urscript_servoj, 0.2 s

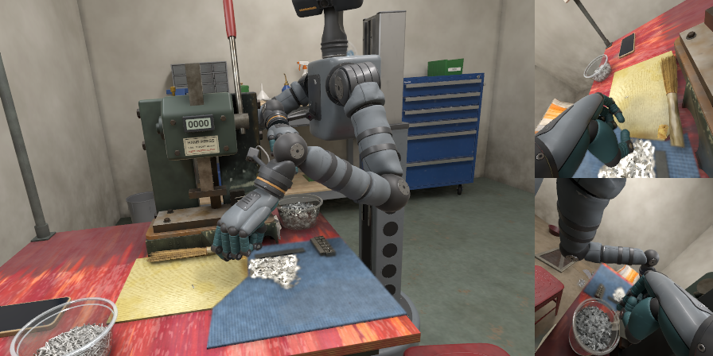R joints 61 14 -82 127 46 -49 23, 225 189 138, 0 42 -91, 0 91 42, 0, tips 21 44 80, 18 45 124, 6 43 74, -10 40 66, -22 38 60. L joints -7 32 30 118 30 -85 16, 381 406 35, 4 -6 -100, -90 -44 -1, 5, tips 18 -33 106, 18 -62 108, 7 -43 74, -10 -40 66, -21 -39 59. Torso joints 541. Camera 392 971 344, -12 -96 -27, -99 15 -7
servoj([1.0639, 0.2358, -1.4225, 2.2139, 0.8090, -0.8478, 0.3943]) # right
rq_move(255) # right
set_thumb([0.021, 0.044, 0.080]) # right
set_index([0.018, 0.045, 0.124]) # right
set_middle([0.006, 0.043, 0.074]) # right
set_ring([-0.010, 0.040, 0.066]) # right
set_little([-0.022, 0.038, 0.060]) # right
servoj([-0.1170, 0.5509, 0.5277, 2.0519, 0.5201, -1.4806, 0.2807]) # left
rq_move(243) # left
set_thumb([0.018, -0.033, 0.106]) # left
set_index([0.018, -0.062, 0.108]) # left
set_middle([0.007, -0.043, 0.074]) # left
set_ring([-0.010, -0.040, 0.066]) # left
set_little([-0.021, -0.039, 0.059]) # left
set_torso([0.541])

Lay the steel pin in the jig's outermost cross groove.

servoj([1.0644, 0.2367, -1.4230, 2.2119, 0.8111, -0.8453, 0.3924]) # right
set_index([0.017, 0.047, 0.124]) # right
set_little([-0.023, 0.039, 0.061]) # right
servoj([-0.0322, 0.5852, 0.4731, 1.9391, 0.5390, -1.4412, 0.2461]) # left
